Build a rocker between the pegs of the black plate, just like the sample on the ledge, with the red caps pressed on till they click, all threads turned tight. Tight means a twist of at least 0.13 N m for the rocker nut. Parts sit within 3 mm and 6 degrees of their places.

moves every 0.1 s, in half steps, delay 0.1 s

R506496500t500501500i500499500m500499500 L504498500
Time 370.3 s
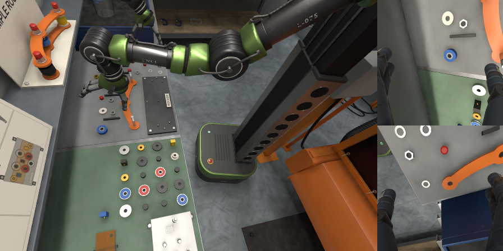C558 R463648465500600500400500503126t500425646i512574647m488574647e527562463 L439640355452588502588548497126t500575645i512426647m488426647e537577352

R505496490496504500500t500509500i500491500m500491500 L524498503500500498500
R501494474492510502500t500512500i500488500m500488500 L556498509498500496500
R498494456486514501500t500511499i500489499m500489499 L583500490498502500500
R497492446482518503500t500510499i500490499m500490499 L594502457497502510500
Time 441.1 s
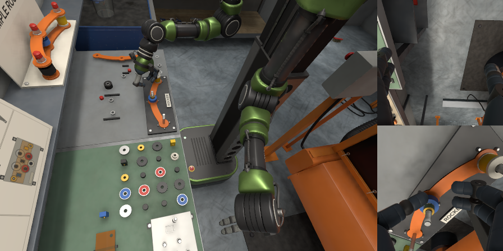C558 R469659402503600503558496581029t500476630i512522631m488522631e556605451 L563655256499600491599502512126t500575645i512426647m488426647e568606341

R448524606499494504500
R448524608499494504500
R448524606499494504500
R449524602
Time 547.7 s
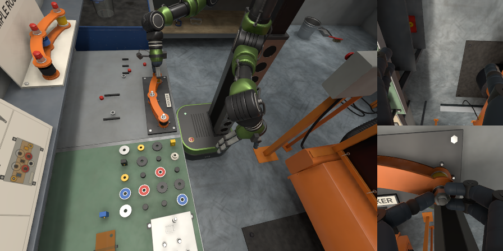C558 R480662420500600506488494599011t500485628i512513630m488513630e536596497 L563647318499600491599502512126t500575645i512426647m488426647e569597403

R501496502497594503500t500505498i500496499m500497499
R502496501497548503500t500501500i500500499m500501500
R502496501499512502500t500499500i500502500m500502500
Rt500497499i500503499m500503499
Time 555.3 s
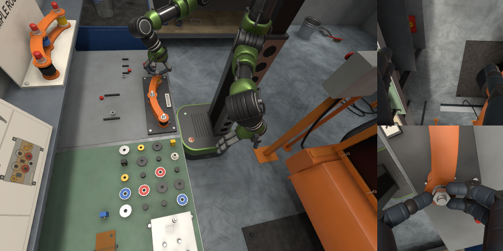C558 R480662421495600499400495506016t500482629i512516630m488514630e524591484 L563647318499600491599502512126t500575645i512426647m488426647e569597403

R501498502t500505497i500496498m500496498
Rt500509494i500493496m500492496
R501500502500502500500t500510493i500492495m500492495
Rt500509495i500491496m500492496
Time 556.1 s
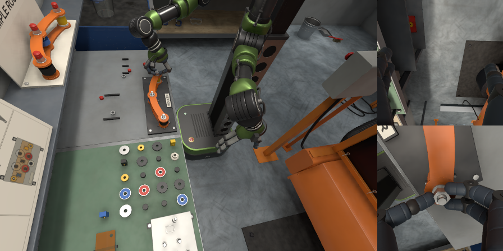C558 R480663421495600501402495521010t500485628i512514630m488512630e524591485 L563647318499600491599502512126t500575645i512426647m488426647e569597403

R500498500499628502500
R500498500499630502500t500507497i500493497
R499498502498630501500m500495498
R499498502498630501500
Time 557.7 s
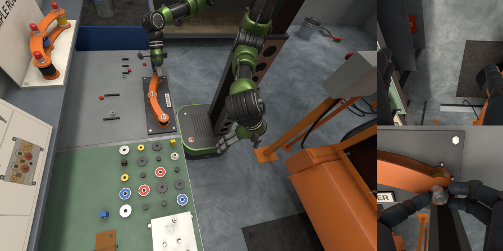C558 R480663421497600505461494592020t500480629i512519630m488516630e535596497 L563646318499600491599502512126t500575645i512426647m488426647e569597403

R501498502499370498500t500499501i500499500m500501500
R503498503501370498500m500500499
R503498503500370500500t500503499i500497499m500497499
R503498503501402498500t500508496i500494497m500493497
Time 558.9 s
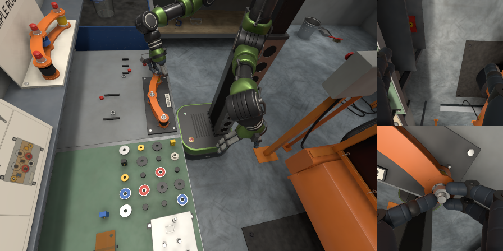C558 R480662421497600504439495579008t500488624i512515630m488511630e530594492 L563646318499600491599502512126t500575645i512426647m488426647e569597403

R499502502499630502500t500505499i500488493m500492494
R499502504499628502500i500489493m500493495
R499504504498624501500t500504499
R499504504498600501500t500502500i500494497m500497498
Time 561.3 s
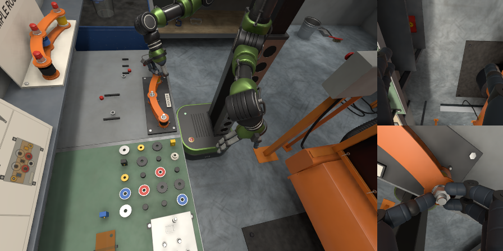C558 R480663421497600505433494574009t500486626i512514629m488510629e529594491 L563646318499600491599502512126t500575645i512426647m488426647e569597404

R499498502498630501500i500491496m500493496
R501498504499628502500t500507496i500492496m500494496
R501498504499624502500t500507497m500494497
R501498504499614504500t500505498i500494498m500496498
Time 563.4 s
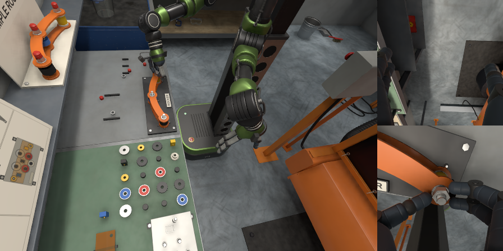C558 R480663421496600504440495580021t500481628i512519630m488519630e532595493 L563646318499600491599502512126t500575645i512426647m488426647e569597403

R503500503501394498500t500504498i500496498m500496498
R501500502501432498500t500510495i500492497m500492497
R501498502501480498500t500516490i500487494m500487494
R501498502500538500500t500514491i500488494m500488494
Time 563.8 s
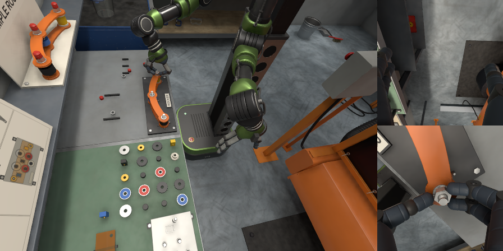C558 R480663421495600501406495533016t500483627i512517629m488516629e525592487 L563647318499600491599502512126t500575645i512426647m488426647e569597403

R499498502502582501500t500514492i500487494m500487494
R499496502500606500500m500488495
R499496502500614500500t500511494i500489495
R501496504499616502500t500510495i500490496m500491496
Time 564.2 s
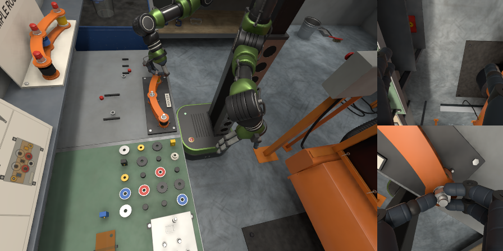C558 R480663420496600504422495562008t500488625i512513628m488512628e529594490 L563647317499600491599502512126t500575645i512426647m488426647e569597404

R501498504499616502500t500509495i500492496m500492496
R501498504498616501500t500509496i500493496m500493496
R501498504498616501500t500508497i500494497m500494497
R502498507498618501500t500507497m500495497
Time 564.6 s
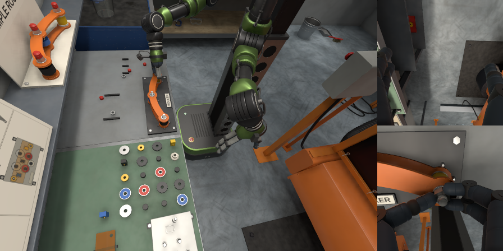C558 R480663420499600506482494598008t500487626i512512629m488512629e536596497 L563647317499600491599502512126t500575645i512426647m488426647e569597404

R503498505498610501500t500505498i500496498m500496498
R503498505497570503500t500502499i500499499m500499499
R503498503497528503500t500500499i500501500m500501500
R503498503499504502500t500499499i500503500m500502500
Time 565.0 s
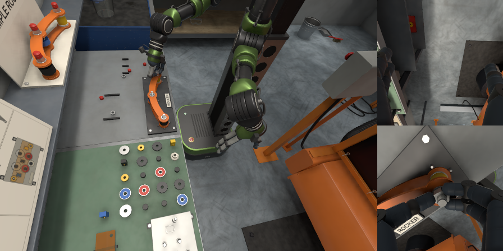C558 R479663420503600505544494590009t500486627i512511629m488512629e540597500 L563647317499600491599502512126t500575645i512426647m488426647e569597404

R503498503500498500500t500498499i500505500m500503500
Rt500498500m500504500
Rt500498500i500504500
Ri500503500m500503500
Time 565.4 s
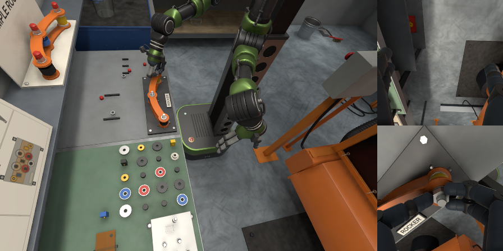C558 R479663421502600505545495589014t500483626i512514629m488514629e540597501 L563646318499600491599502512126t500575645i512426647m488426647e569597404

hold
R501498502500494500500
R501500502500460500500i500499500
R504500501500420500500i500499500
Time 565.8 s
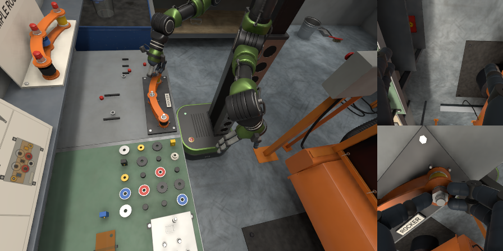C558 R480663421502600505544495590018t500482627i512517629m488517629e540597501 L563646318499600491599502512126t500575645i512426647m488426647e569597403

R504500501500390500500m500499500
R504498501498376499500t500501500
R502498501498372499500
R502498501498370499500
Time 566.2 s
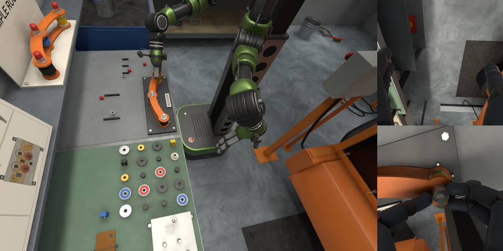C558 R480663421499600506487494599017t500482626i512516629m488516629e537596498 L563646318499600491599502512126t500575645i512426647m488426647e569597403

R502498501499370498500t500501500
R501498502499370498500t500499503i500502502m500502502
R501498502501370498500t500498502i500500501m500501501
R503498503501372498500t500501500i500497499m500498500
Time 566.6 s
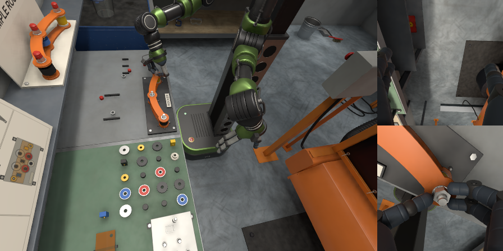C558 R480663421495600502419495558017t500483627i512517630m488516629e529594490 L563646318499600491599502512126t500575645i512426647m488426647e569597403

R503500503501412498500t500506497i500493497m500494498
R503498503501462498500t500511493i500490495m500490495
R503498503502498501500t500511493i500489495m500489495
R501498502502510501500t500511494i500489495m500489495
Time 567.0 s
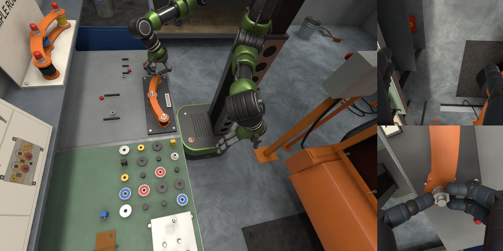C558 R480663421496600499400496504013t500486626i512515629m488515630e523591484 L563647317499600491599502512126t500575645i512426647m488426647e569597403

R502498501500530500500
R502498501500552500500
R502498501499570502500
R502500501500576500500
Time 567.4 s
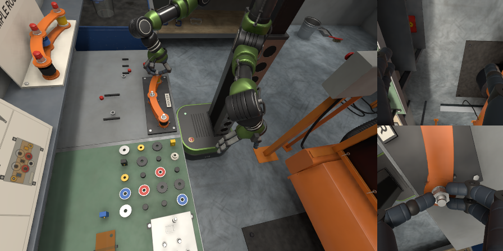C558 R480663421495600501402495520012t500486626i512515630m488515630e524592485 L563646318499600491599502512126t500575645i512426647m488426647e569597404

R501498502500578500500
R501498502500578500500
R502500501498574499500
R502500501498572499500
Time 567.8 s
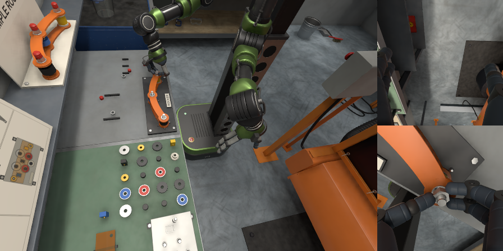C558 R480663421496600504422495562012t500486626i512515630m488515630e529594490 L563646318499600491599502512126t500575645i512426647m488426647e569597403

R501498502498568501500
R501498502499566502500
R502498501499548502500
R501498502498526499500
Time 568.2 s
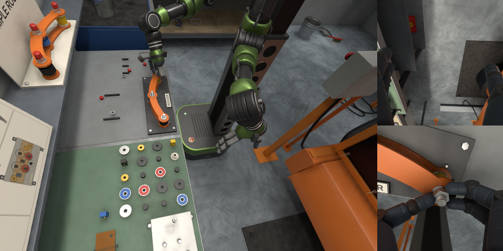C558 R480663421498600505455495589012t500486627i512515630m488515630e533595495 L563646318499600491599502512126t500575645i512426647m488426647e569597403

hold
hold
R501500502499494502500t500509495i500490495m500490494
R501500502499490502500t500504498i500496498m500496498
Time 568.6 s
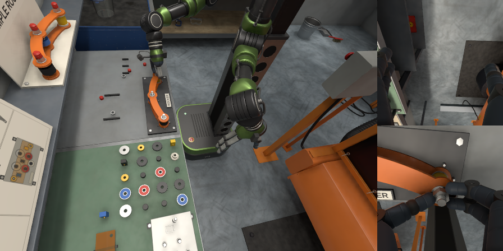C558 R480663421499600505465495594012t500486627i512515630m488515630e534596496 L563646318499600491599502512126t500575645i512426647m488426647e569597403

R501498502500486500500t500499500i500501500m500501500
R501498502498478499500t500498500i500502500m500502500
R501500502500448500500t500497500i500503500m500503500
R503500503500414500500
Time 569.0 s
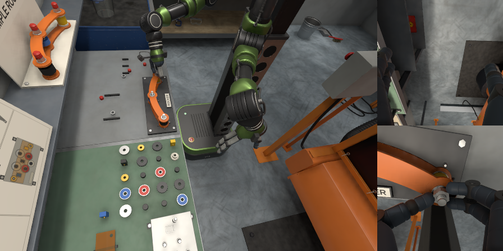C558 R480663420498600505458495590015t500484627i512516630m488515630e534595495 L563646318499600491599502512126t500575645i512426647m488426647e569597403

R504498501500392500500m500502500
R504498501501384498500t500497502m500501500
R501498502501382498500t500499502i500498500m500498500
R501498502501388498500t500502500i500496499m500496499
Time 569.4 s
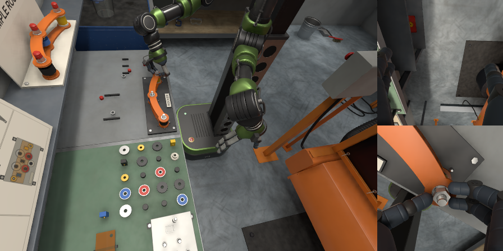C558 R480663421495600502414494550019t500482627i512518630m488518630e528593489 L563646318499600491599502512126t500575645i512426647m488426647e569597403

R503500503501428498500t500508497i500493497m500493497
R503500503501474498500t500513493i500490495m500489495
R504498501500502500500i500490495m500489495
R504498501500516500500t500511494i500488495m500488495
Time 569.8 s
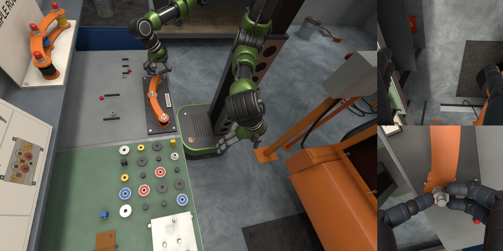C558 R480663421495600500400495503013t500486627i512516630m488515630e523591484 L563647318499600491599502512126t500575645i512426647m488426647e569597403

R504498501500534500500
R504498501500556500500m500488494
R502500501500572500500
R502500501498578499500
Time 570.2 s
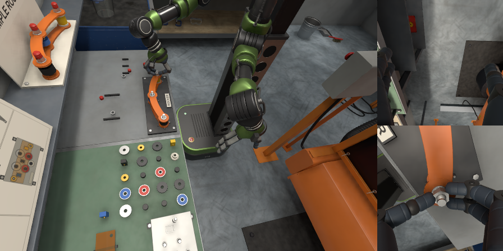C558 R480663421495600501402495517012t500486627i512515630m488515630e525592485 L563646318499600491599502512126t500575645i512426647m488426647e569597404

R502500501498578499500
R504498501498578499500
R504498501498576499500
R504500501498572499500
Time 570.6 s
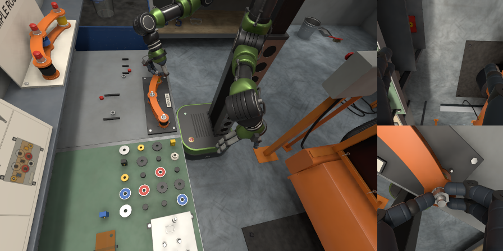C558 R480663420496600503423494564012t500486627i512514630m488516631e529594491 L563646318499600491599502512126t500575645i512426647m488426647e569597403

R503500503498570499500
R505498504498566499500i500493495m500485492
R507498504498546499500
Rt500512493i500494496m500483491
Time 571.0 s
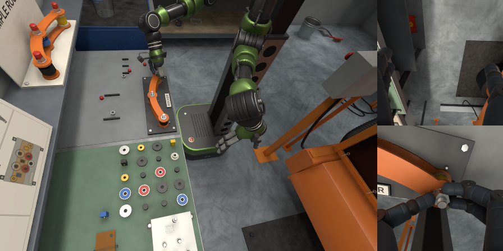C558 R479663420497600505456494590011t500486627i512511629m488517631e533595495 L563647317499600491599502512126t500575645i512426647m488426647e569597403

R505498504
hold
hold
R503498503500500500500
hold
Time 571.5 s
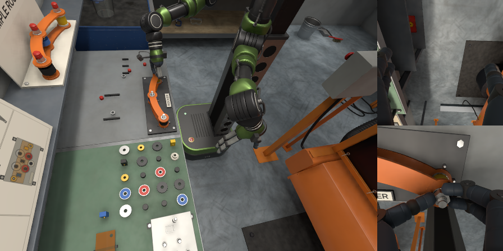C558 R479663420498600505465495593010t500486627i512510629m488517631e534596496 L563646318499600491599502512126t500575645i512426647m488426647e569597404

Rt500511494i500495497m500482490
hold
R501498502500500500500
hold
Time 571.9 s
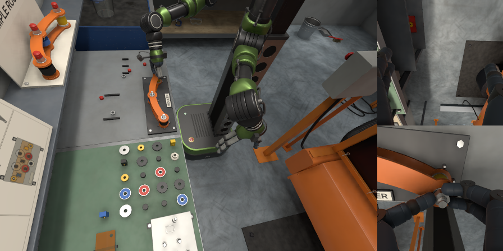C558 R479663420497600506464494593010t500486627i512510629m488517631e534595495 L563646318499600491599502512126t500575645i512426647m488426647e569597404

hold
hold
R503498503498498499500t500508496i500496498m500487493
R505498504496494499500t500502499i500499499m500496498
R505498504496490499500t500499500i500501500m500501500
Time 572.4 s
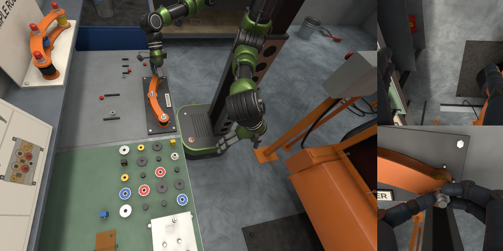C558 R479663420497600506463493593010t500486627i512510629m488517632e534595495 L563646318499600491599502512126t500575645i512426647m488426647e569597403

R505494504498490499500
R499474504498500499500t500498500i500502500m500502500
R494452505499508502500t500497500i500503500m500503500
R490454505499496502500t500494501i500509500m500505500
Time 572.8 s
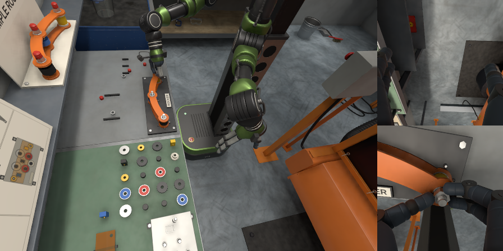C558 R480662420498600505458495591013t500484627i512512630m488518632e534595495 L563647318499600491599502512126t500575645i512426647m488426647e569597403

R488470507500474500500m500504499
R483484508498454499500t500496502i500506501
R478490510498442499500i500503501
R474492511499432498500t500498501
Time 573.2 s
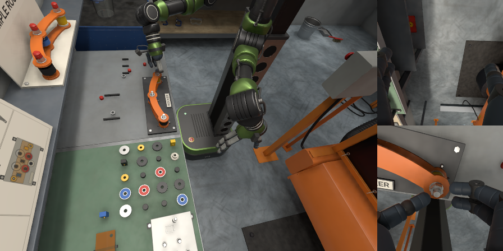C558 R478656421497600504452495587025t500479628i512520630m488522631e532595494 L563646318499600491599502512126t500575645i512426647m488426647e569597403

R469492514501424498500
R467492513500418500500
R465492513499418502500
R457494506494420515500
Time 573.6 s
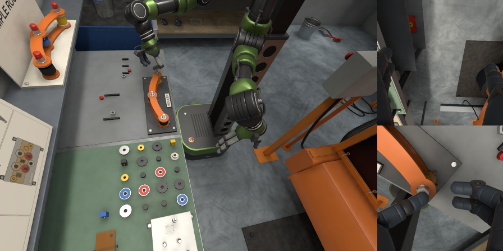C558 R472654423496600501415496553028t500477629i512521630m488523631e524592489 L563646318499600491599502512126t500575645i512426647m488426647e569597403

R444494498486424525500
R440496493484426533500
R438496490488426536500
R442498492494422534500m500499500
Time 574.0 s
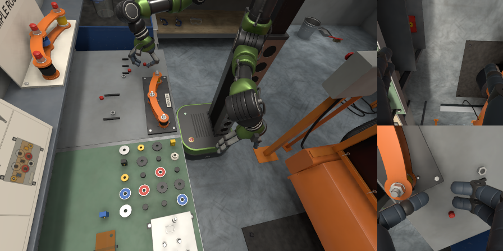C558 R462654423484598490401485508028t500477629i512522630m488523631e519590485 L563646318499600491599502512126t500575645i512426647m488426647e569597403

R446496493501420532500
R451496496507420525500
R458496500512420522500
R465494505516420517500
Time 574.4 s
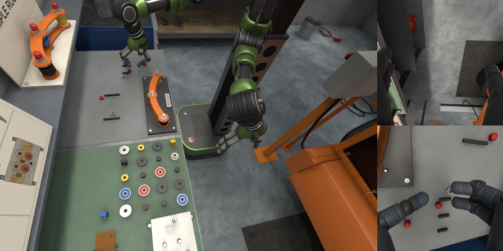C558 R451653421473594478414467461028t500477629i512522630m488522631e516588482 L563646318499600491599502512126t500575645i512426647m488426647e569597403

R472494511521418512500
R476492518525420507500
R483492524528420504500
R489490530530422498500
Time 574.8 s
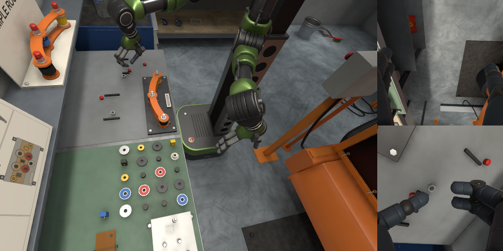C558 R445652422477595477448468421028t500477629i512522630m488522631e513586479 L563646318499600491599502512126t500575645i512426647m488426647e569597404

R496488536533422493500
R500486542535424485500
R502484544535426481500
R495486540527424485500
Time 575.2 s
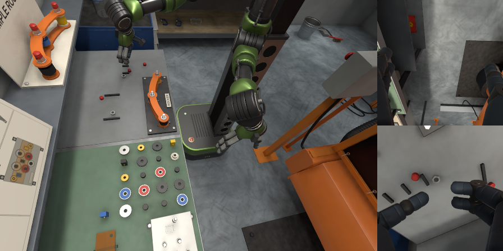C558 R444651428490599488492487401028t500477629i512522630m488522631e511584476 L563646318499600491599502512126t500575645i512426647m488426647e569597404

R485490531517422490500
R476492524509418496500
R472492519504418499500
R470492516501420502500
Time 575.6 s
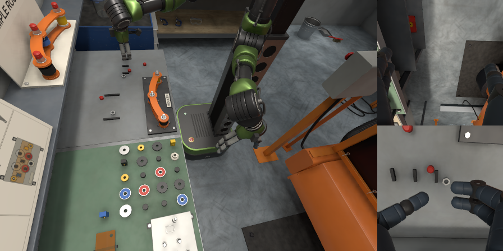C558 R441649434501600499539499408028t500477629i512522630m488522631e512585477 L563647318499600491599502512126t500575645i512426647m488426647e569597404

R471492514501426502500
R474494511499434502500
R478496510499442502500
R483496510499454502500
